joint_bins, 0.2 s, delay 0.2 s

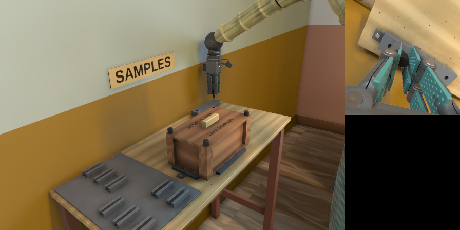R joints 133 32 11 78 -35 -58 -14, 848 -487 87, 1 0 -100, -29 96 0, 14. Torso joints 504. Camera 125 539 507, 65 -65 -40, -73 -68 -6

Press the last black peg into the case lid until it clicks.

139 122 127 148 129 134 140 17 128
